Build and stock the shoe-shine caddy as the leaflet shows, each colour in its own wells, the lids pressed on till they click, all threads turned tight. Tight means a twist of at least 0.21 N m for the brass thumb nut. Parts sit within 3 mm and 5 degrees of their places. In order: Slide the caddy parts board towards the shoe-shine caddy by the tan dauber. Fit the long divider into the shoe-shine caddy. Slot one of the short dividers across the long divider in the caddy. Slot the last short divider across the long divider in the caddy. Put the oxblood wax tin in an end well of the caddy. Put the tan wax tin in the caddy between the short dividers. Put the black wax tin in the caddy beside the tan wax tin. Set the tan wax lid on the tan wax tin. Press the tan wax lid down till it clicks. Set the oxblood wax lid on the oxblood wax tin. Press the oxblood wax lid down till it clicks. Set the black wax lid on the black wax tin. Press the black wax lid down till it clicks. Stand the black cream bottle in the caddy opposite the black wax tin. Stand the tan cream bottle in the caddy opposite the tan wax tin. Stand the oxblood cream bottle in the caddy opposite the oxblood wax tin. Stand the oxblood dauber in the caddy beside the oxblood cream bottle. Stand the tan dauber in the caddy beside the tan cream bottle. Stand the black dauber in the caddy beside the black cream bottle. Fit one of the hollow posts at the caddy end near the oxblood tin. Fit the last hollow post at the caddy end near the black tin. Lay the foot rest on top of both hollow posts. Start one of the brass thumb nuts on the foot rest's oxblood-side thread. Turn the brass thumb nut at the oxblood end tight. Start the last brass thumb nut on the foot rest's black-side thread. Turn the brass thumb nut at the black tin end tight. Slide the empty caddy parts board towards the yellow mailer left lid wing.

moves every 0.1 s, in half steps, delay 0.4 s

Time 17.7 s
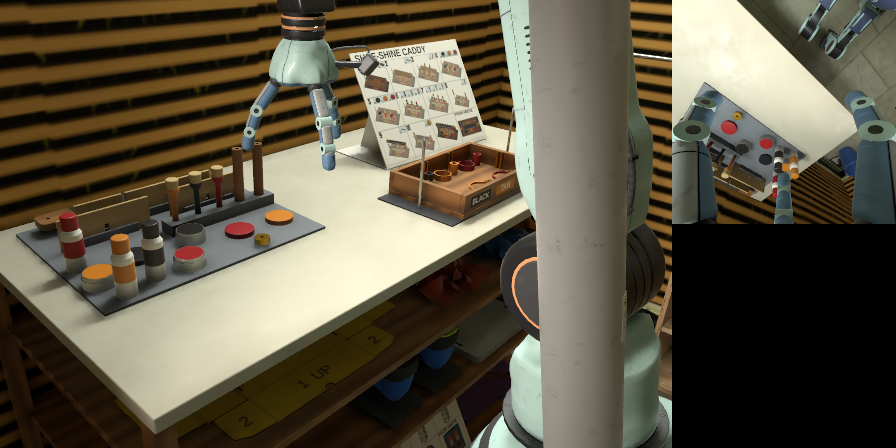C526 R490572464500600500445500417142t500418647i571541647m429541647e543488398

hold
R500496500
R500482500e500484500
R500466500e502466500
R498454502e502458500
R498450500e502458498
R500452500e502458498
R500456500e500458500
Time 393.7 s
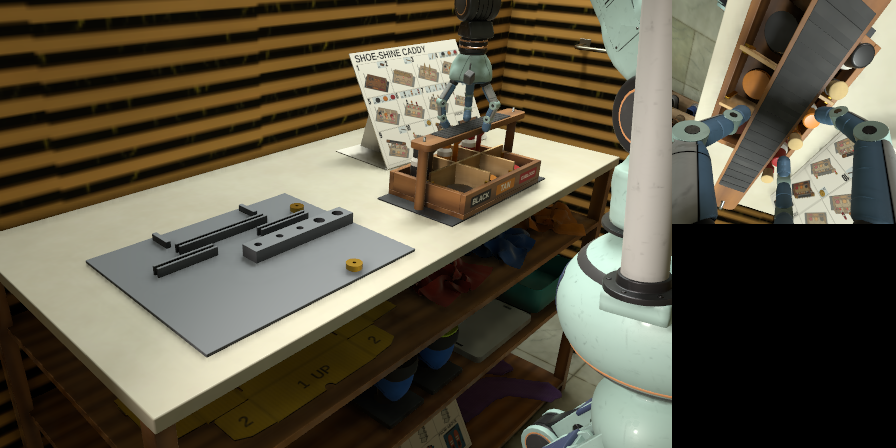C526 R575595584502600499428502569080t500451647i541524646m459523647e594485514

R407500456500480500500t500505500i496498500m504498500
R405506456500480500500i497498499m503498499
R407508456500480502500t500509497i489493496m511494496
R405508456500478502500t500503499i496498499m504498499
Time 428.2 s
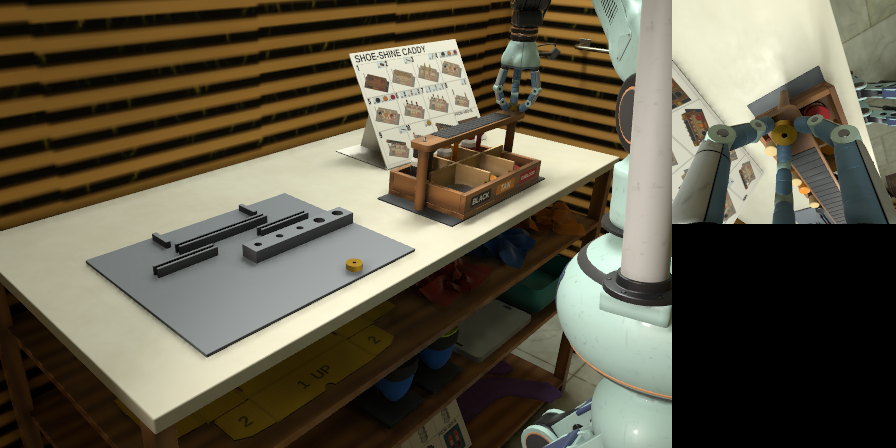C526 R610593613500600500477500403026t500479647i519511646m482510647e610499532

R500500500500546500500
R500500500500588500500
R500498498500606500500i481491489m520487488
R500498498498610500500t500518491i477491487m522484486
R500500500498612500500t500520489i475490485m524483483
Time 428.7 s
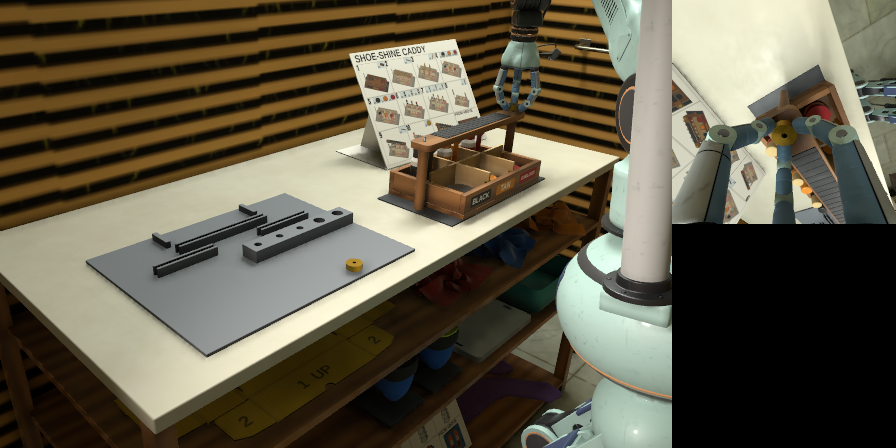C526 R610593613500600500470500405023t500480646i517509646m484510646e610499532

R500500500500610500500t500523488i472488483m527481481
R500498500500610500500t500522488
R498498500500610500500
R498500500500610500500i472489483
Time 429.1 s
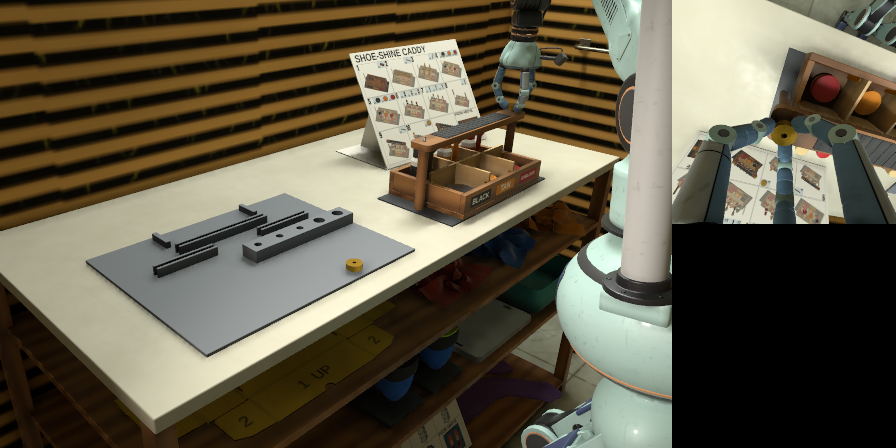C526 R610594613500600499411500454022t500480646i517508646m484510646e610499532

R500500500500610500500
R500498500500612500500
R500498500500610500500
R500500500500610500500
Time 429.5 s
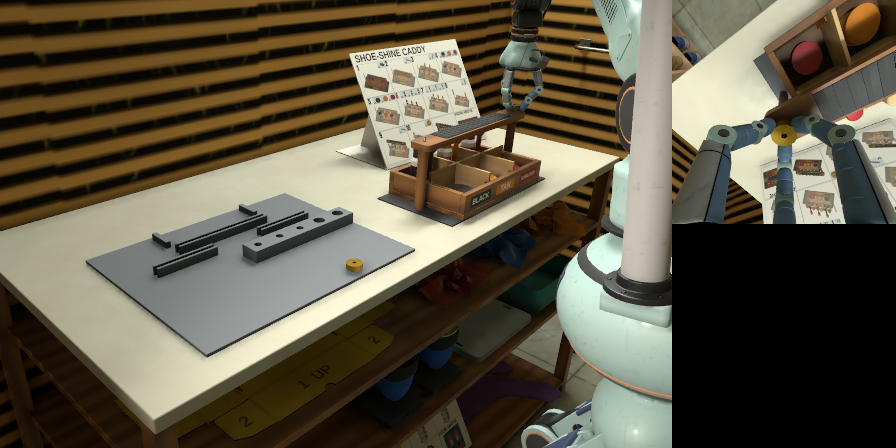C526 R610594613500600500406500535022t500481646i517508645m484510646e610500532

R500500500500610500500m526480480
R500500500500610500500
R500500500500610500500
R500500500500610500500
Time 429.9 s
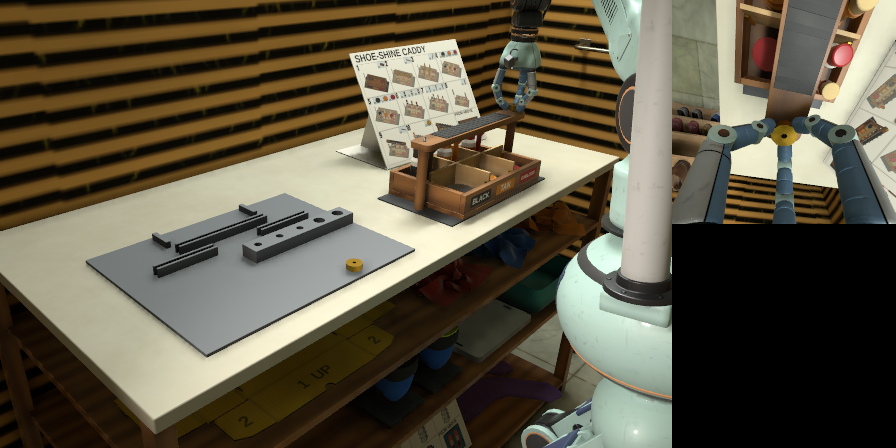C526 R610594613500600500463500593022t500481646i517508645m484510646e609499532

R500500500500612500500
R500500500500610500500i472490482
R500500500500610500500
R500500500500610500500
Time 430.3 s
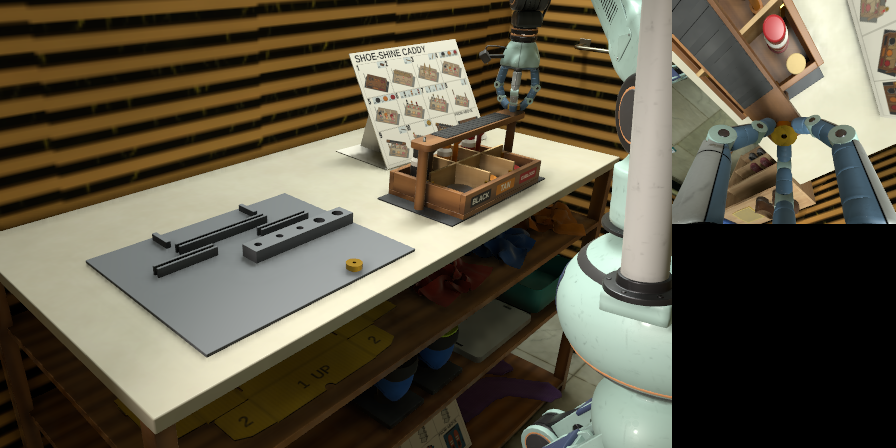C526 R610594613501600500544500590022t500481646i517508645m484510646e609499532

R500500500502612500500
R500500498502610500500
R500500498500612500500
R500498500500612500500t500521489i475485483m529486481
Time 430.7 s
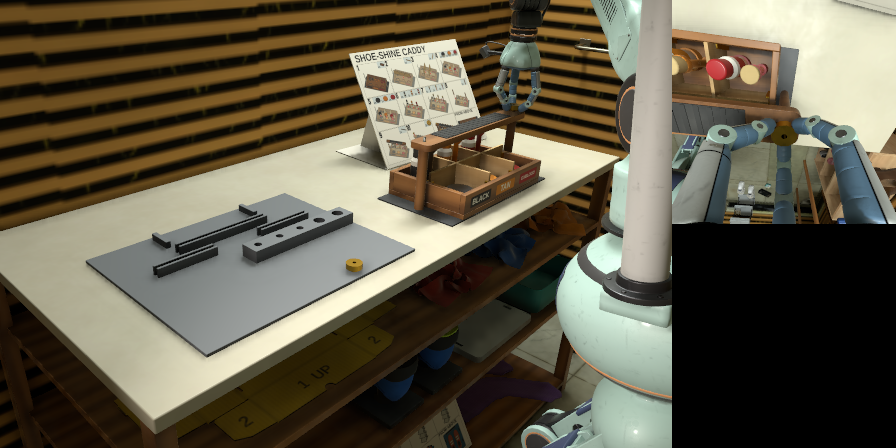C526 R610594613501600499596500528022t500481646i516509645m483509646e609500532

R500498500500608500500i477483483m530489481
R500498498500610500500i478481483
R500498498500602500500
R500498500500562500500m531490481
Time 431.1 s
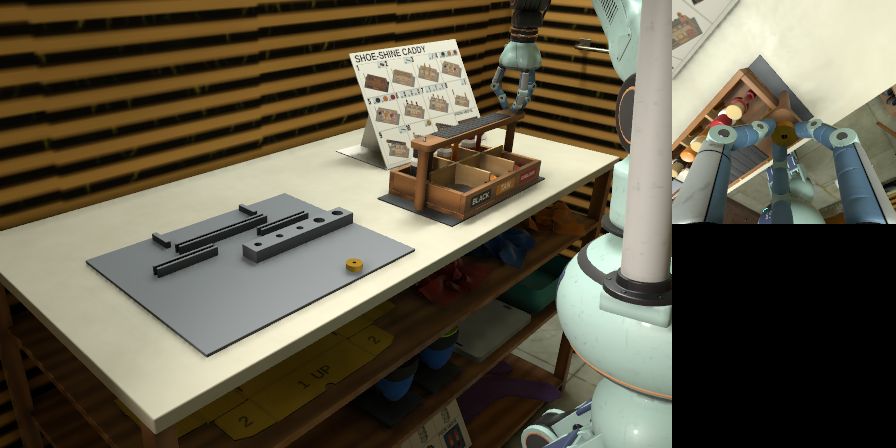C526 R610594613500600500585499447022t500482645i513514645m481504646e609500532

R500498500500522500500
Rt500516493i483485489m525494487
Rt500514494i485485490m523494489
Rm524495488
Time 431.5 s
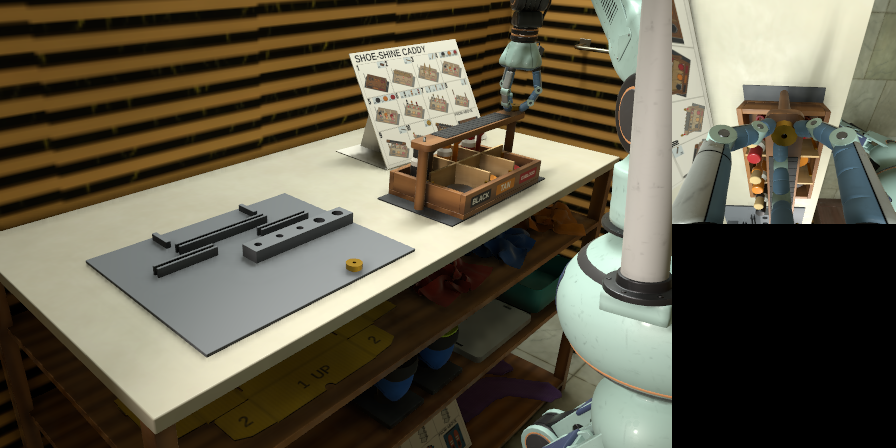C526 R610594613500600500530500405022t500481645i514512645m482505646e610499532

Rt499515493i484485489
Rt500508497i491492495m512497495
Rt500501500i499501500m499499500
R502498498t500498500i500502500m497500500
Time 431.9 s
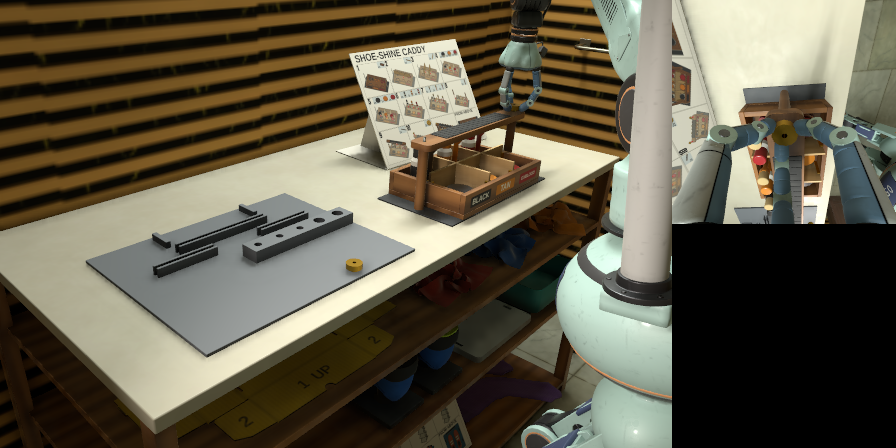C526 R610594613500600500521500402022t500481646i516512646m483507646e610499532

Rt500496500i502503500m496501500
Rt500497499
hold
Ri501500500m498501500
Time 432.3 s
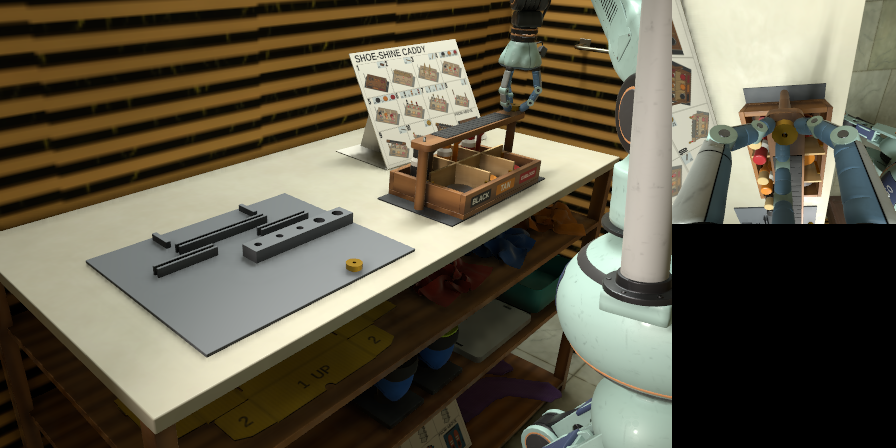C526 R610594613500600500521500402025t500480647i517512646m482508646e609499532

Rt500499500i502499500m499502500
R500500500500474500500t500496500i505500500m496505500
R500500500500430500500
R500500500500402500500t500496500
R500500500500392500500t500498501
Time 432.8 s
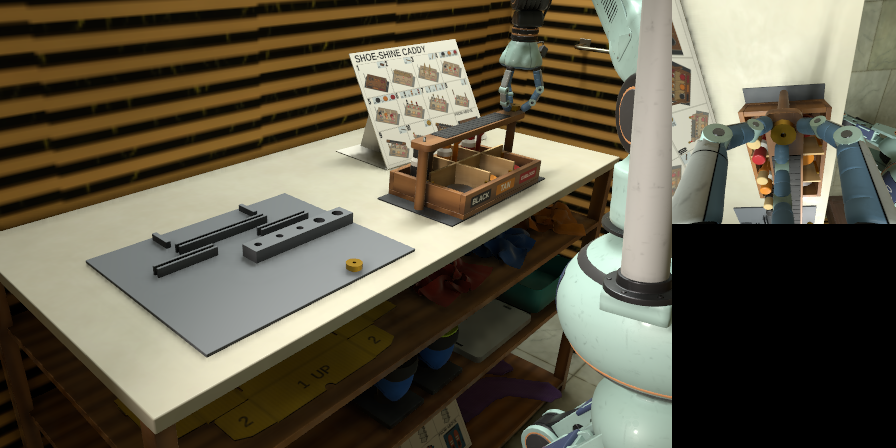C526 R610593613500600500521500402031t500476646i519514646m479509646e610499532

R500500500500390500500
R500500500500388500500
R500500500500390500500
R500500500500390500500
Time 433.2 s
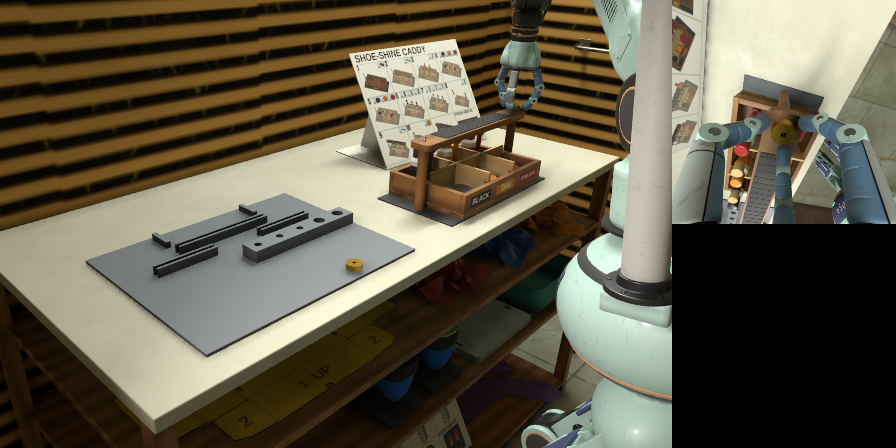C526 R610593613500600500561500421039t500473646i524514646m475513646e610499532

R500500500500390500500
R500500500500390500500
R500500500500390500500
R500500500500392500500
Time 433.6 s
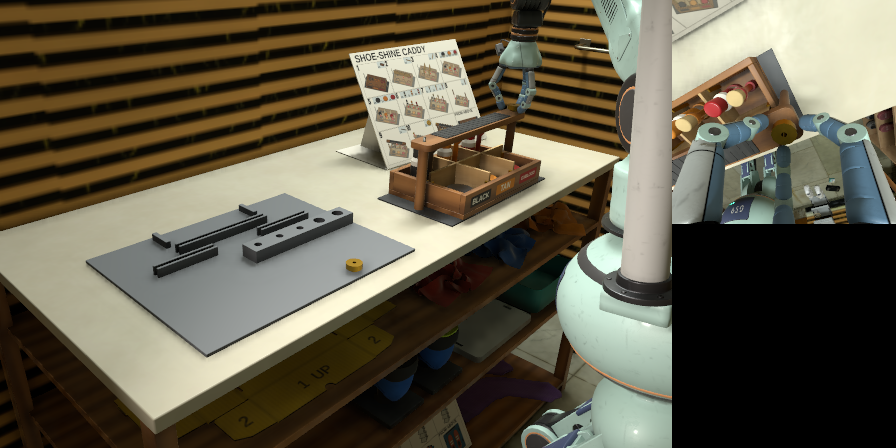C526 R610593613500600499600500492041t500471647i524514646m475514646e609499532

R500500500500390500500
R500500500500390500500
R500500500500388500500
R500500500500390500500
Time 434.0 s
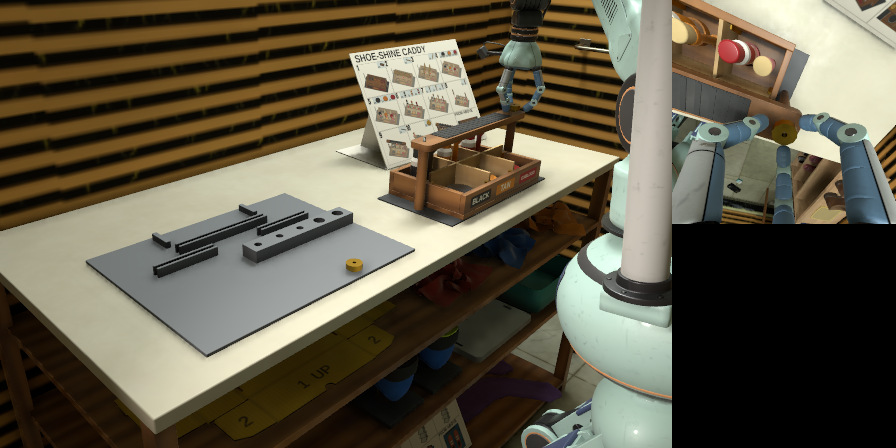C526 R610593613501600500573500568041t500471647i524514646m475514646e609499532

R500500500500390500500
R500500500500390500500
R500500500498390500500
R500500500498388500500
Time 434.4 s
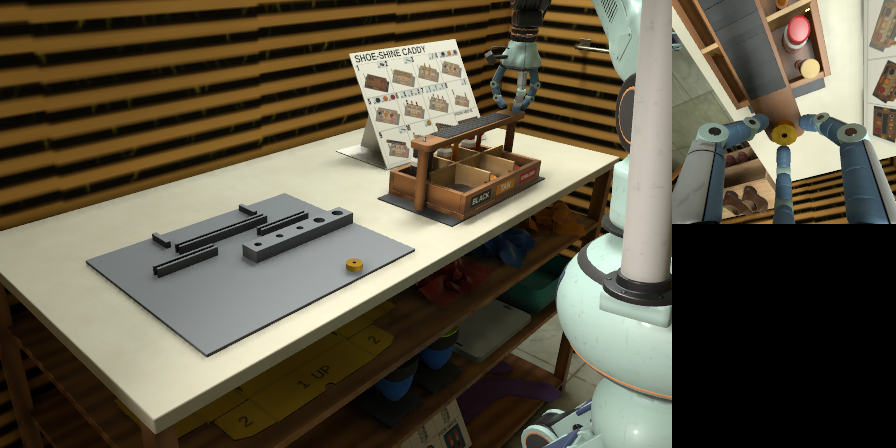C526 R610593613500600500499500600041t500471647i524514646m475514646e609499532

R500500502500390500500
R500500500500390500500
R500500500500390500500
R500500500500390500500
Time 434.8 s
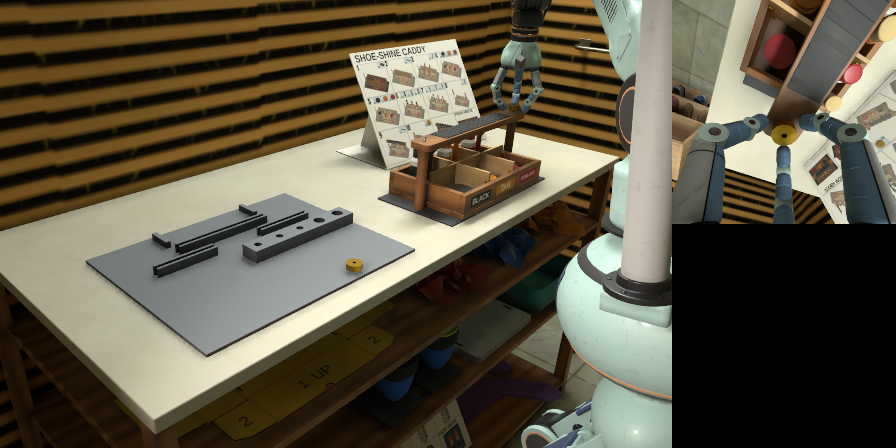C526 R610593613500600500432500573041t500471647i524514646m475514646e610499532

R500500500500390500500t500503499i498499499m503499499
R500500500500388500500t500509497i491494497m511495496
R500500500500388500500t500505500i497498501m504498501
R500500500500390500500t500503500m502499501
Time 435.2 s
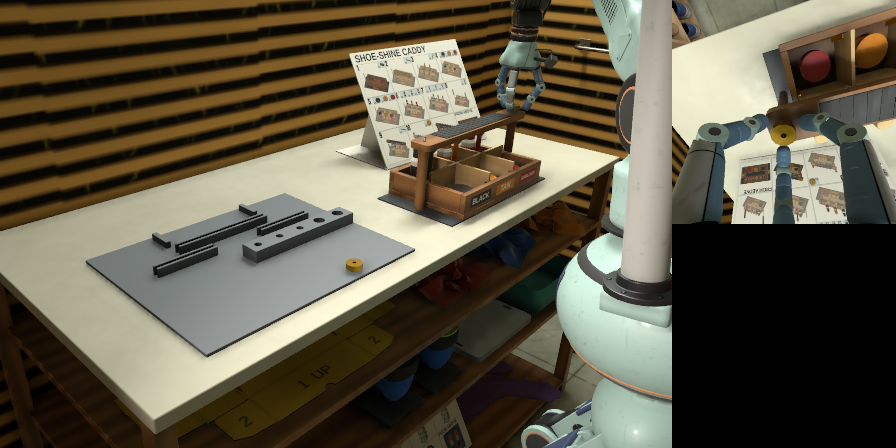C526 R610593613500600499400500499041t500471647i524514646m475514646e610500532

R500500500500416500500t500497501i499500502m496502502
R500500500500460500500i497498501
Ri496497500
Ri495497500
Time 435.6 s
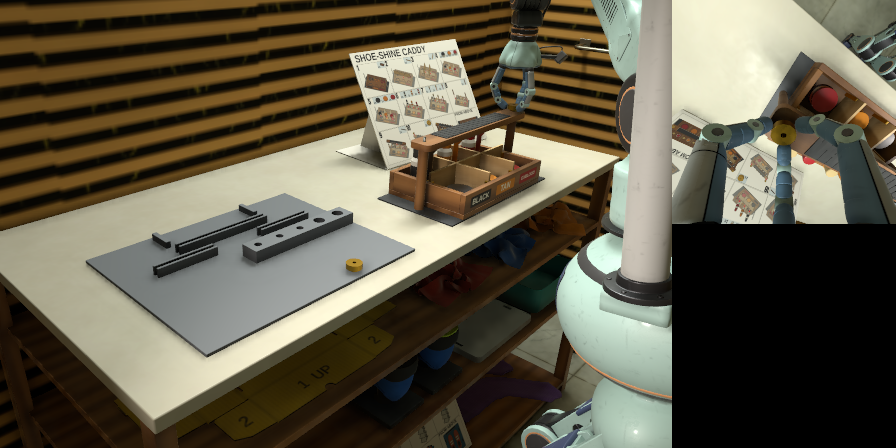C526 R610593613501600499434500425030t500477645i520512645m480512645e609500532

Rt500504499i493496497m506496498
Rt500513495i483490490m518490492
Rt500521490i474485481m527485484
Rt500520490i473484480m525486484
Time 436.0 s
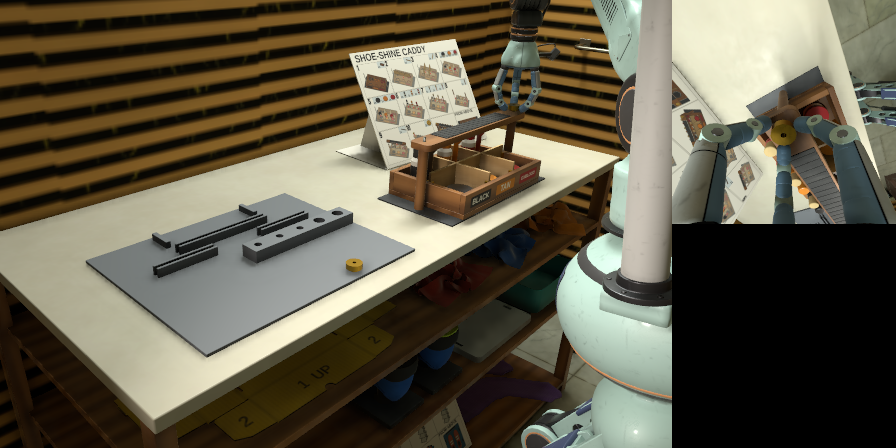C526 R610593613501600499477499403032t500475646i518511647m477513647e609500532

R498498502502524500500t500518491
R498498502502568500500i474484482m523486485
R500498502500600500500m522485485
R500498502500610500500
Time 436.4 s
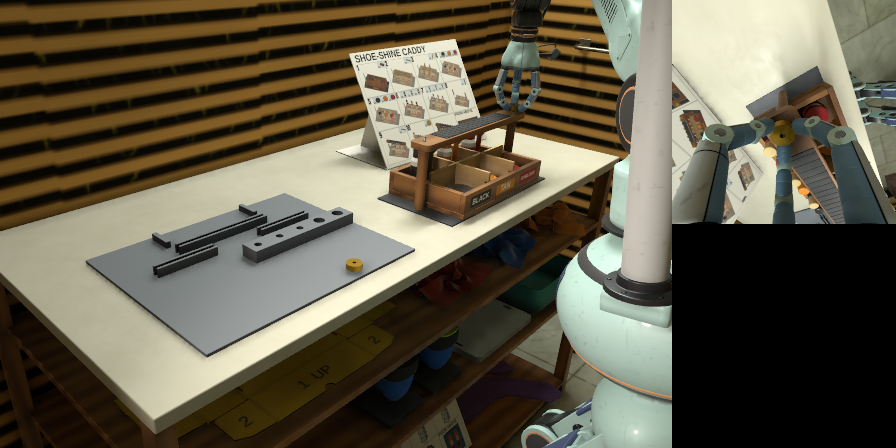C526 R610594613501600499477499403023t500480645i515510646m483510645e609500532

R500498502500612500500
R502498502500612500500
R502498502500610500500
R502498500500612500500
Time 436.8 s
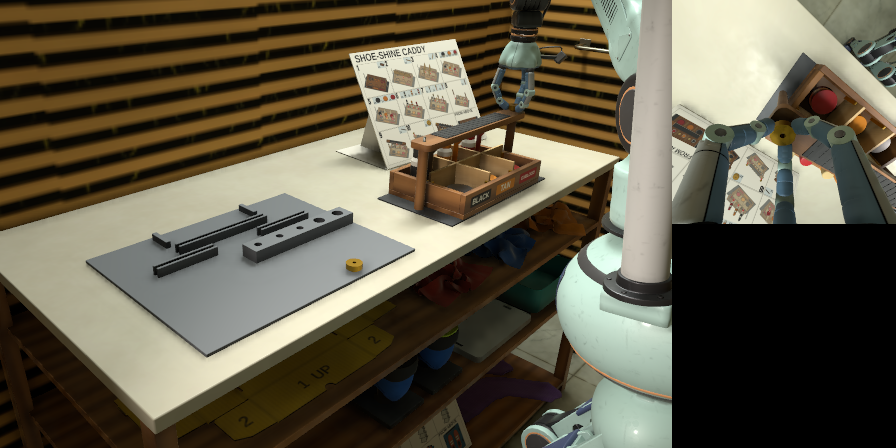C526 R610594613501600499438500422022t500480645i516509646m485510644e609499532

R502498500500612500500
R502498500500612500500
R502498500500610500500
R502498498500610500500
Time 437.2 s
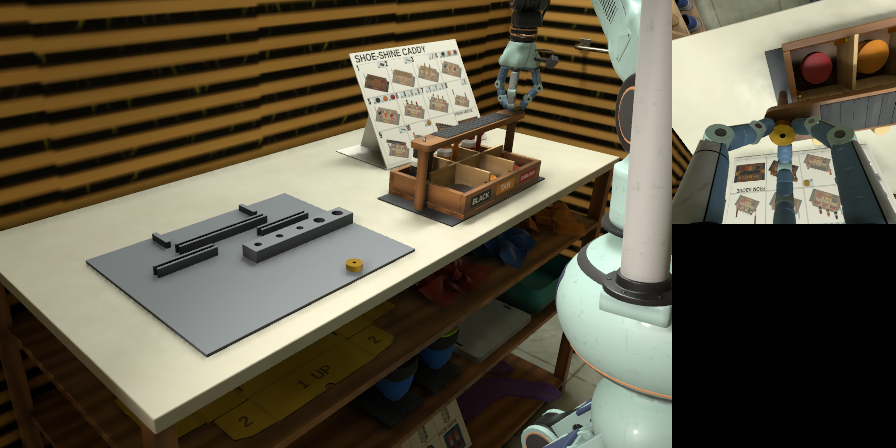C526 R609594613500600499400500503022t500480645i516509646m484510644e609500532

R502498498500614500500m521484486
R502498498500612500500
R502498498500612500500
R503498496500610500500
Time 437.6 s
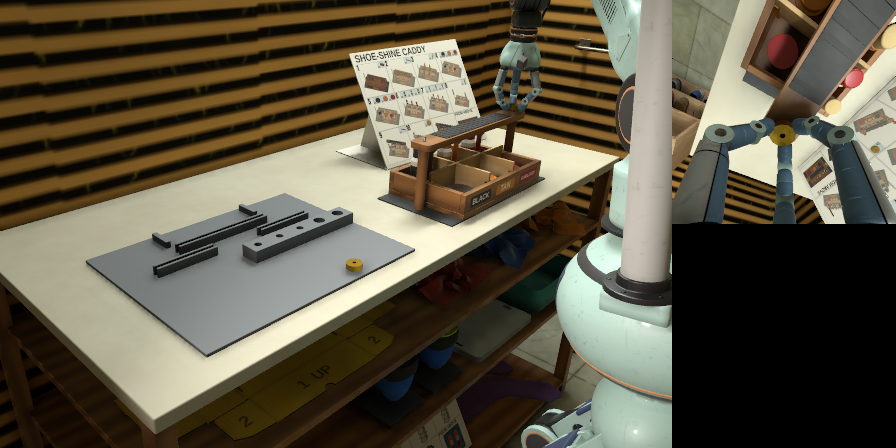C526 R609594613500600499435501576022t500480645i515509646m484510644e609500532

R501498496500612500500
R501500496498612500500
R501500496498610500500
R501498496500610500500
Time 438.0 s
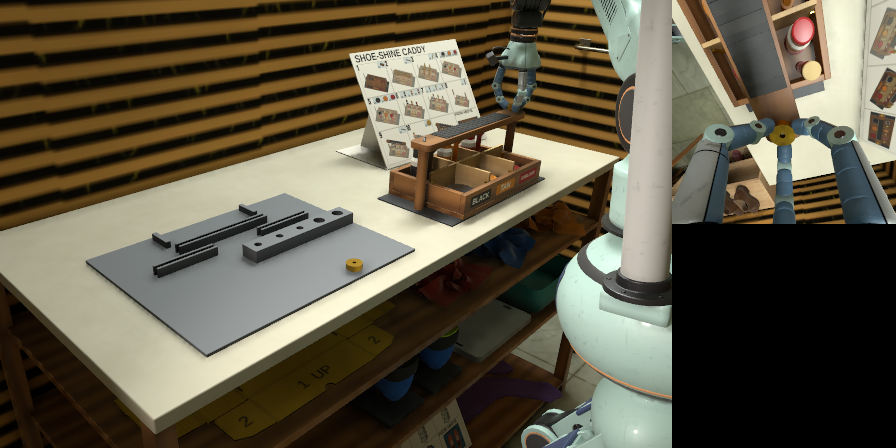C526 R610594614500600500503500600022t500480645i515509646m484510645e610500532

R499498496500610500500
R499500496500612500500
R498500498500610500500
R496498497500612500500
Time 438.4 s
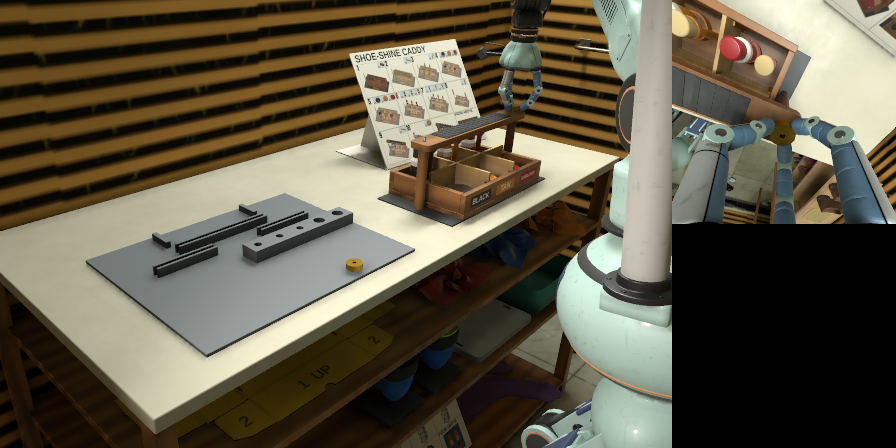C526 R610594614500600499582500558022t500480645i515509646m484510645e610500532

R496498497498614500500
R496500499498610500500
R496500499500610500500
R496498499500612498500
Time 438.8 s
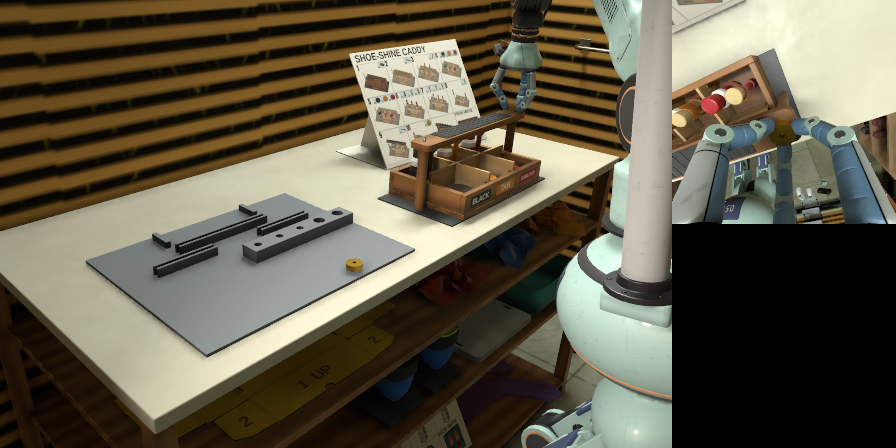C526 R610594613500600500598500478022t500480645i515509646m484510645e610499532

R498500500500588500500
R498500502500542500500
Rm521484485
hold
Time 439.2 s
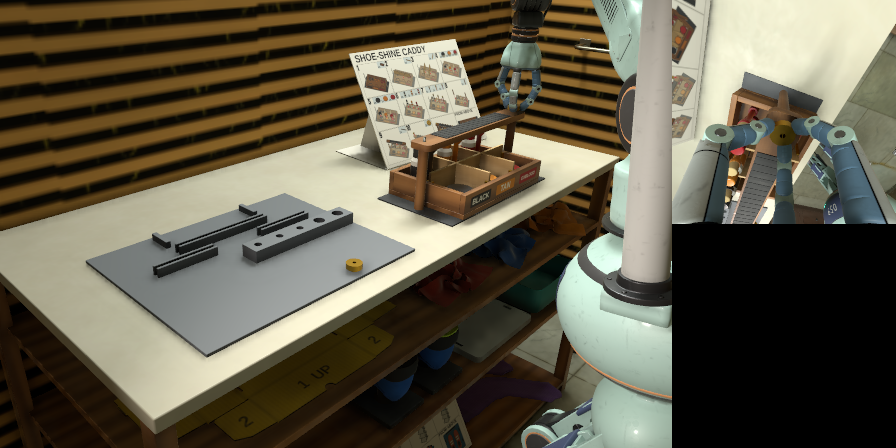C526 R610594613500600499549499413022t500480645i515509646m484510645e610500532

hold
R500500500
hold
hold
hold
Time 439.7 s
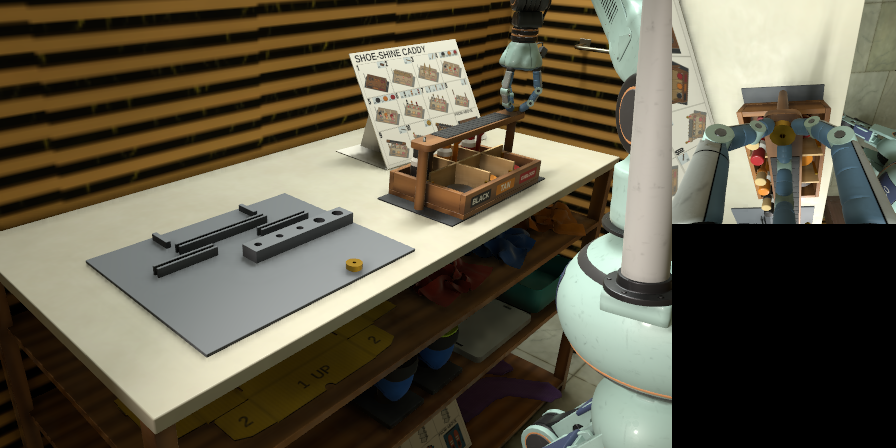C526 R610594613501600499522499403022t500480645i515509646m484510645e610500532

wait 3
Ri475485483m521484485
Rt500513494i482489489m516488490
R498498502t500504499i494497498m505496498
Rt500499500i501501500m499501500
Rt500498500i501501500m498501500
R498500502
hold
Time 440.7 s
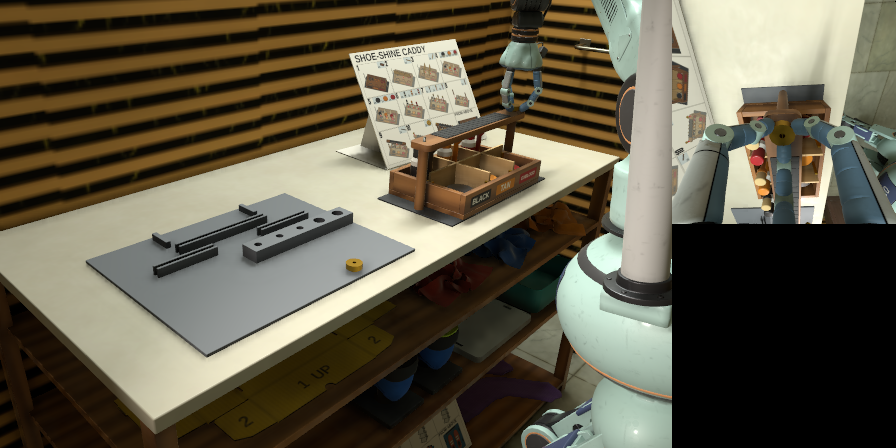C526 R610594613500600499522499403022t500480645i515509646m484509645e610500532

R500500500500490500500t500498500i502501499m497501500
R500500500500450500500t500499500m498501500
R500500500500410500500
R500500500500394500500
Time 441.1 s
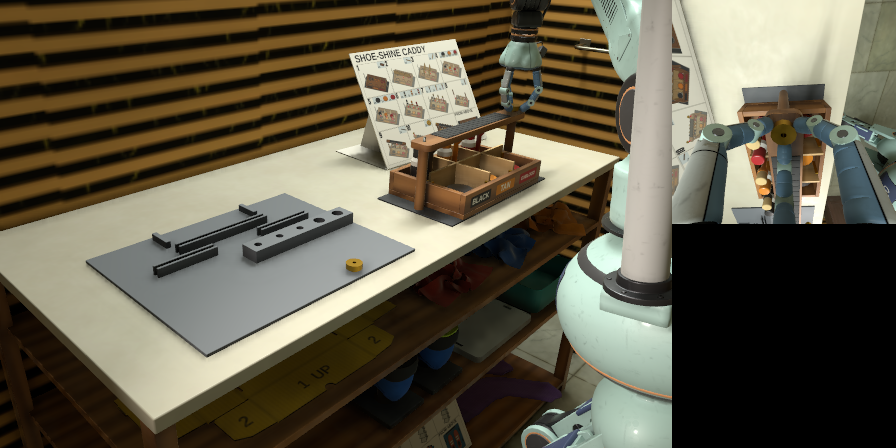C526 R610594613501600499522499403027t500478645i518511647m482511645e609500532

R500500500500390500500t500498500i504502500m498501500
R500500500500390502500t500497501i504502501m497502501
R500500500500388502500t500496501i504502501m497502501
R500500500500390500500t500497501m497501501
